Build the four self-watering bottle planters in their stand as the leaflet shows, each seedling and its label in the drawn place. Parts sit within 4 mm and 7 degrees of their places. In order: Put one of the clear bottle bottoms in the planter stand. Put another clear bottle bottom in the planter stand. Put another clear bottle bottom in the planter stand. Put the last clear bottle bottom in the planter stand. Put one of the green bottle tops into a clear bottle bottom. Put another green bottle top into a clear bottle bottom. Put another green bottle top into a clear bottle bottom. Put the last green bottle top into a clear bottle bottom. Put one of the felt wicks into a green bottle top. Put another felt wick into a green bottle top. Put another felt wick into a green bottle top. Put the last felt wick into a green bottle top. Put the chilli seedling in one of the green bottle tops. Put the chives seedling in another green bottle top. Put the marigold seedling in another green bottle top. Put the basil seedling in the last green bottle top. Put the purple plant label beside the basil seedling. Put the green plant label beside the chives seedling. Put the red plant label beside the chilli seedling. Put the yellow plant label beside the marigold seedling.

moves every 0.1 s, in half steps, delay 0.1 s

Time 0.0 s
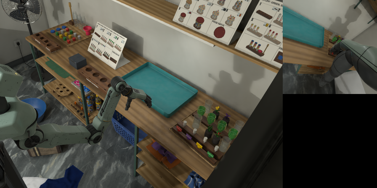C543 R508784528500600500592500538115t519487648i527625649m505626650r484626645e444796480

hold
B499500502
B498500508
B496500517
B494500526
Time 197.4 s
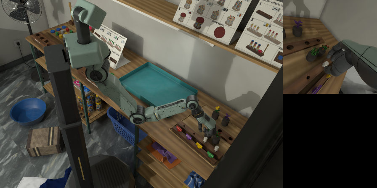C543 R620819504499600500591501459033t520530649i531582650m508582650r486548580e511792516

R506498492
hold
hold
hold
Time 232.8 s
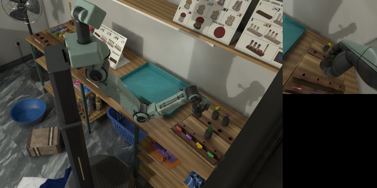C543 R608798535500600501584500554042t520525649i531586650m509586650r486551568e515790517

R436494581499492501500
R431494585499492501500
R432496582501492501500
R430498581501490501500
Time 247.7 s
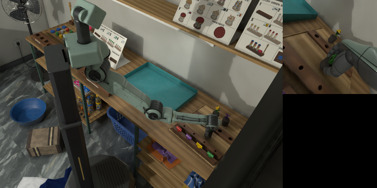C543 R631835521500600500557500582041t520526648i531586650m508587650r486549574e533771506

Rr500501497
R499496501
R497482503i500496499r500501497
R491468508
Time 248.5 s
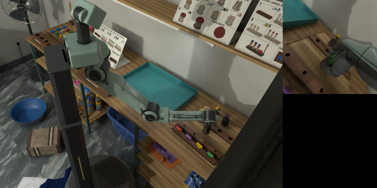C543 R624827527501600500557500582041t520526649i531585650m508587650r486551568e525781511

R434480567
R432482568
R432482568
R431480567
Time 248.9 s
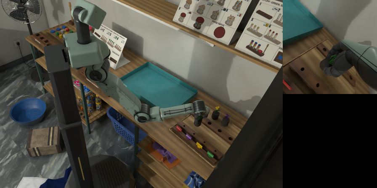C543 R612823539501600500557500582041t520526649i531585650m508587650r486552568e515789516

R431480567
R432482568
R438482563
R448484550
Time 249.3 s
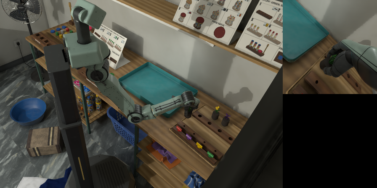C543 R595818556501600500557500582041t520526649i531585650m508587650r486552568e502798523

R465490533
R484496515
hold
hold
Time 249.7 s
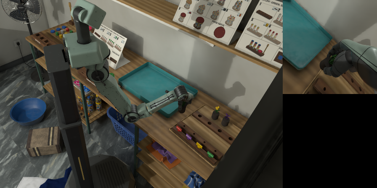C543 R588816561501600500557500582041t520526649i531585650m508587650r486552568e499799524

R501500499501500501500
R500500500
R491496511
R472486529
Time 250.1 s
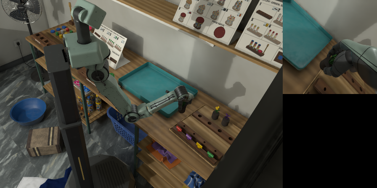C543 R588816562500600500557500582041t520526649i531585650m508587650r486552568e499799525

R453478546
R438472563
R429470571
R426470571
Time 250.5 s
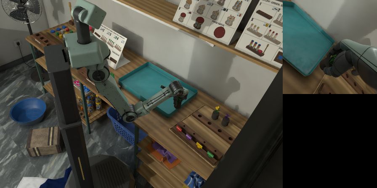C543 R577811573500600500557500582041t520526649i531585650m508587650r486552568e492801529

R426472571
R426474571
R425476572
R425476572
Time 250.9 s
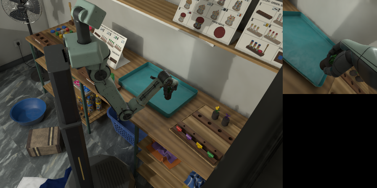C543 R560805589500600500558500582041t520526649i531585650m508587650r486552568e486803534

R425478572
R425480572
R424482571
R424482571
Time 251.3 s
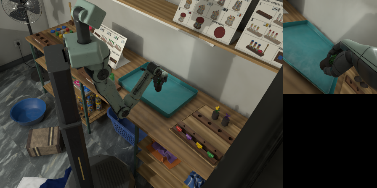C543 R543800605500600500558500582041t520526649i531585650m508587650r486552568e480804541

R424484571
R424484571
R421484570
R421484570
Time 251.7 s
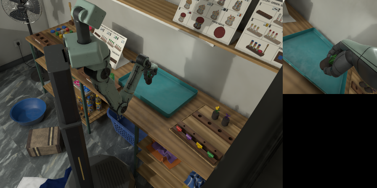C543 R525797620500600500558500582041t520526649i531585650m508587650r486552568e476803548

R422486569
R422488569
R419486569
R419486569500500500500
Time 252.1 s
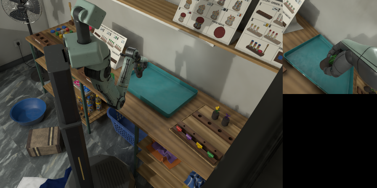C543 R507794636500600500558500582041t520526649i531585650m508587650r486552568e470800558

R420488566
R420488566
R420488566
R418488565
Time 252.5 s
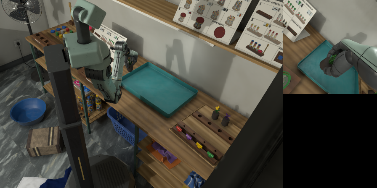C543 R489791651501600499558500582041t520526649i531585650m508587650r486552568e463796568

R415490562
R413492562
R413492559
R411494554
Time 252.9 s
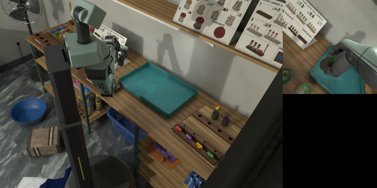C543 R469789665501600499558500582041t520526649i531585650m508587650r486552568e454791577

R407496550
R402498541
R400500533
R397502521
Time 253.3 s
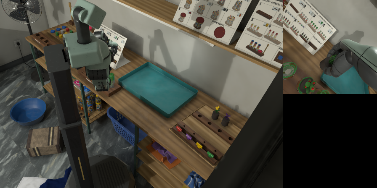C543 R448789675501600499558500582041t520526649i531585650m508587650r486552568e443786583

R398508510
R398518502
R415528497
R446538495
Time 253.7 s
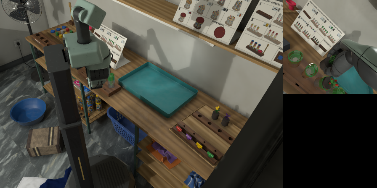C543 R425792677501600500558500582041t520526649i531585650m508587650r486552568e432784583

R475536496
R493518498
hold
hold
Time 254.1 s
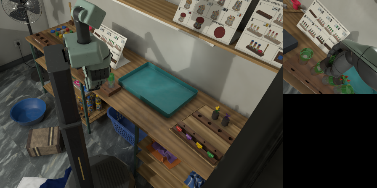C543 R420798676500600500558500582041t520526649i531585650m508587650r486552568e431785581

hold
hold
hold
hold
R499524499499498501500
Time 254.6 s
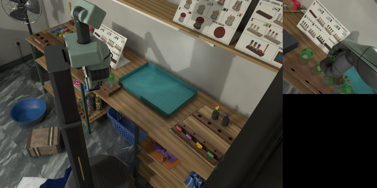C543 R420798676500600500558500582041t520526649i531585650m508587650r486552568e431785581

R499548499
R501554499
R501544499
R500526497
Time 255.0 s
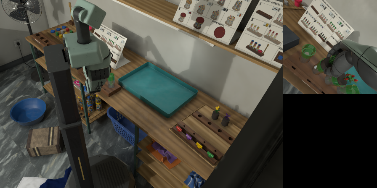C543 R420808676500600499557501582041t520526649i531585650m508587650r486552568e433789577

hold
hold
hold
R500500500499500499500t501507499i499497500m500495499
Rt500502500i500499500m500498500
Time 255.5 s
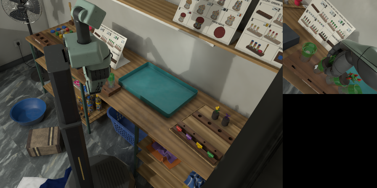C543 R420809676500600499557501582041t520526649i531585650m508587650r486552568e433789576

R500498500t500499500i500501500m500501500
hold
Ri500501500m500501500
Rt500499500i500501500m500501500
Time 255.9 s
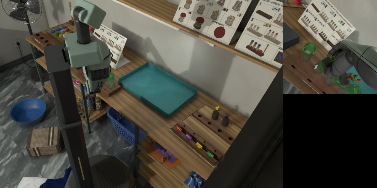C543 R420809676500600498557501582044t520524649i531587650m509588650r486552568e433789577

Rt500497500i500503500m500503500
Rt500493500i500507500m500507500r500498503
Rm500506500r500497507
Rt499497500r500497508
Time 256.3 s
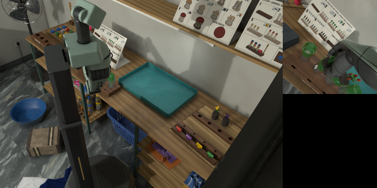C543 R420809676500600498557501582054t520520649i531592650m509593650r486551569e433789577

R500496500i500502500r500498507
R500470500r500499505
R503442500t500499500i500501500
R517422498t500498500i500502500m500501500r500500502
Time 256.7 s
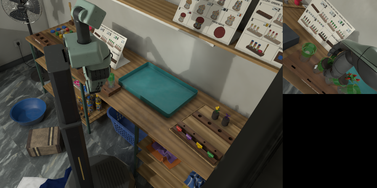C543 R420804676500600499557501582058t519518649i531594650m509595650r487548578e432787579

R536416494500502500500
R566436488500504500500
R590460482500506500500
R603478479500506500500
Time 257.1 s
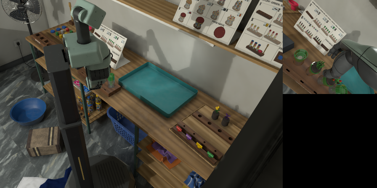C543 R431789674500600499558500581061t519516649i531596650m509596650r487548579e437785583

R606488476501506499500
R604496472
R602500469499504499500
R599504466499506499500
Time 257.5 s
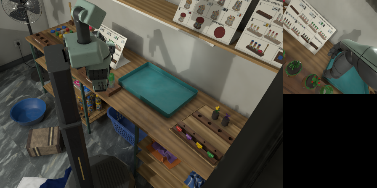C543 R454787669500600500561500579061t519516649i531596650m509596650r487548579e448789580

R598506464501506499500
R599508460501506499500
R598510459500506497500
R597512457500506497500
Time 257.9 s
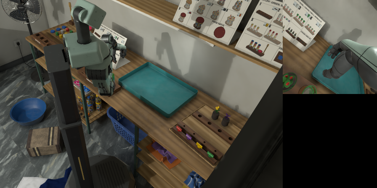C543 R474788662501600501564499577061t519516649i531596650m509596650r487548579e456792575

R595514456
R595514453500506500500
R594514451501508499500
R594514451500506497500
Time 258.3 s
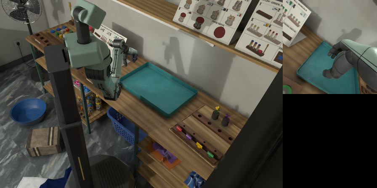C543 R498791651501600501568498573061t519516649i531596650m509596650r487548579e467797566

R593516450499506499500
R593514450501506499500
R591514448500506497500
R591514448500508497500
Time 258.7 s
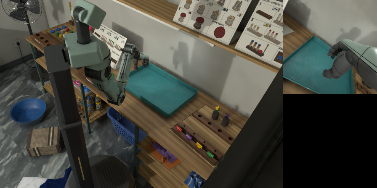C543 R519795640502600502571497571061t519516649i531596650m509596650r487548579e474799558

R591514448501508499500
R591514448501508499500
R591514448500508497500
R593516447500506497500
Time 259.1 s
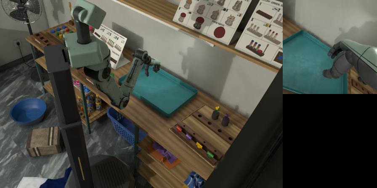C543 R540798628503600502575496566061t519516649i531596650m509596650r487548579e481800552

R585514451500506497500
R552508471
hold
hold
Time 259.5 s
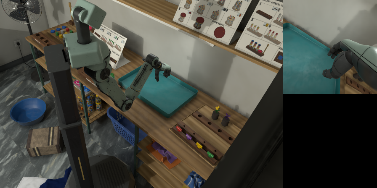C543 R555800620504600503577496564061t519516649i531596650m509596650r487548579e485800550

R496498501500502500500
hold
R501500499500500500500
R507502496
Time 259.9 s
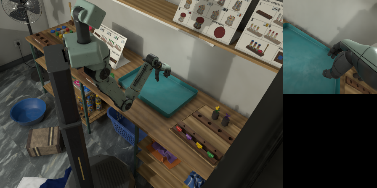C543 R554800620504600503577496563061t519516649i531596650m509596650r487548579e485800550

R540506479500502500500
R575510458501506499500
R593514447501508499500
R594514446501508499500
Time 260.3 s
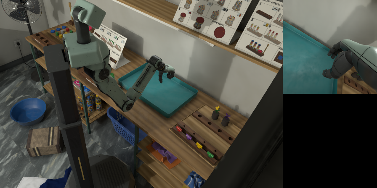C543 R566802614504600503579495561061t519516649i531596650m509596650r487548579e491798547

R591514448501506499500
R591514448500506497500
R591512448500508497500
R590514447500508497500
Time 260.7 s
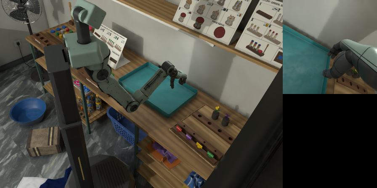C543 R587805603504600503582495557061t519516649i531596650m509596650r487548580e500795544

R591514446500508497500
R593512447500508497500
R591512448500506497500
R590512447502506496500
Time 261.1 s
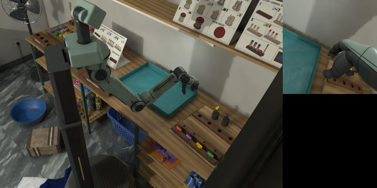C543 R607808591505600503585494553061t519516649i531596650m509596650r487548580e511789540

R590512447502508496500
R591510446500508497500
R591510446500506497500
R590510444502506496500
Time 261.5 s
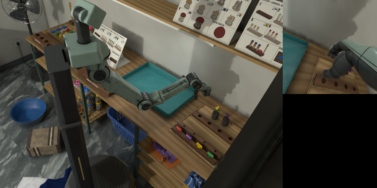C543 R628811579506600503587493548061t519516649i531596650m509596650r487548580e523781537

R587508447502508496500
R583506448500506497500
R570506457500504497500
R552504468500504497500
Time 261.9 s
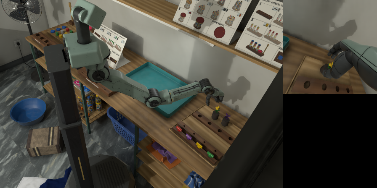C543 R647813567506600503589493544061t519516649i531596650m509596650r487548580e536767532

R527502486
R509498498
hold
hold
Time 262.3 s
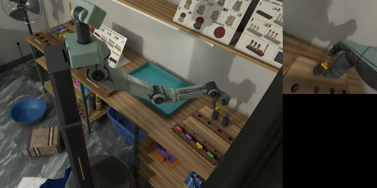C543 R652814564507600504590492543061t519516649i531596650m509596650r487548580e538764532

hold
hold
hold
R500528500
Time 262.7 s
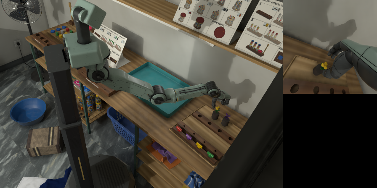C543 R652814564508600503590492543061t519516649i531596650m509596650r487548580e538764532

R499556499501502499500
R499570499
R501572499t500502500i500498500m500497500
R500564500t500506500i500495500m500494500
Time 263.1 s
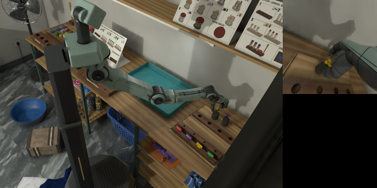C543 R652826564508600504590491542061t519516649i531596650m509596650r487548580e538764532

R500554500t500509500i500491500m500491500
R500530500t500511500i500490500m500494500
Rt500504500i500495500m500494500
Rt500498500i500495500m500495500
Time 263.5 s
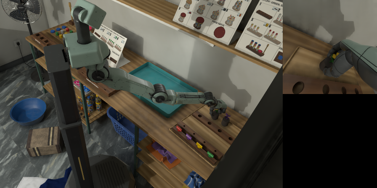C543 R652835564508600504590491542045t519524649i531588650m509588650r487548580e540761532

Rt500502499i499499500m500497499
Rt501508499i499498500m499497499r500501497
Rt501512498i499499499m499498498r500500496
Ri500497499m500497498
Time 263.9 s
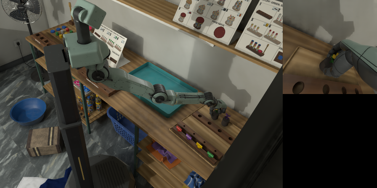C543 R652835564508600504590491542043t519524649i530586650m508586650r486548579e540762532

Rt500511498i500494499m500494498r500500497
Rr500500497
Rr500500497
Rr500501497
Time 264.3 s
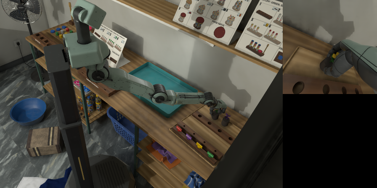C543 R652835564508600504590491542041t519526648i531586650m508586650r487549574e540762532

Ri499495499m500494499r500501497
R500498500
R500486500r500501497
R496474501
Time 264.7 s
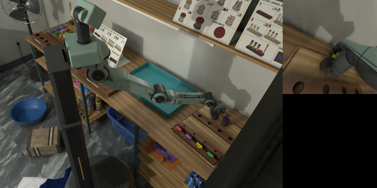C543 R652835564508600504590491542041t519526648i531586650m508586650r486549570e539763532

R481470506500498500500
R468472513r500502499
R461476517500496500500
R460482515
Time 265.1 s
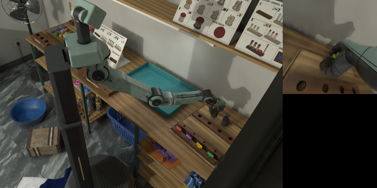C543 R648829566509600504590490543041t519526648i531585650m508586650r486551568e532772532

R468490513499496501500
R484496506
R497498503
R500500500501500501500
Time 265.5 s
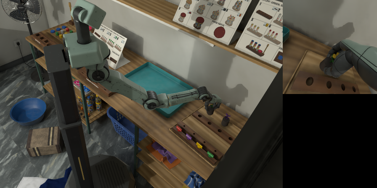C543 R642827568509600504589491545041t519525648i531585650m508586650r486552568e528776532

hold
hold
R473492509500498500500
R444484519500494500500
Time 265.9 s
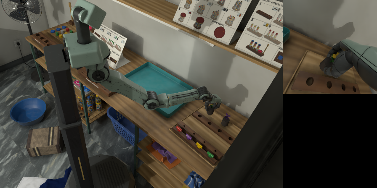C543 R642826568508600504589491545041t519526648i531585650m508586650r486552568e526778532

R424482527500492500500
R413478529500492500500
R405478533500490503500
R401480534500490503500
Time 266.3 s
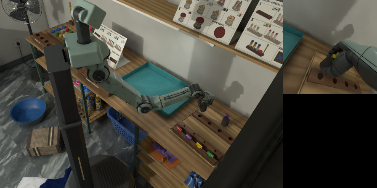C543 R624822574509600505586490550041t519525648i531585650m508586650r486552568e513790533

R400480536500490503500
R400482536500488503500
R400482536500488503500
R398484537500490503500
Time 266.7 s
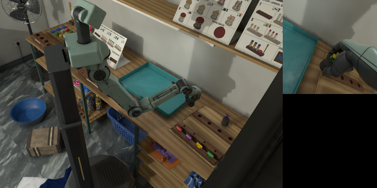C543 R602817581508600505581490557041t519525648i531585650m508586650r486552568e498798533

R399484538500490503500
R399484538500488503500
R399484538500488503500
R399486538500490503500
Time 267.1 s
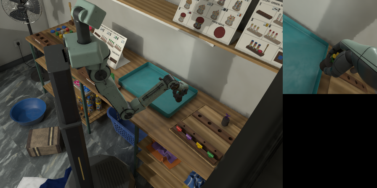C543 R579814589508600506577491564041t519525648i531585650m508586650r486552568e486803533

R399486538501490501500t499510498
R398484540501488501500
R399484541500488503500
R401484540500490503500
